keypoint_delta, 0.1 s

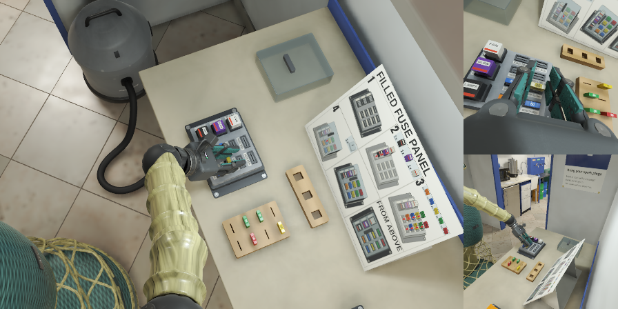R 29 1208 429, 68 68 29, 39 0 -92, 28. Camera 1297, 2 94 34, 100 -2 0

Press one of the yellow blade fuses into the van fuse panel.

R500510500511500474490500525
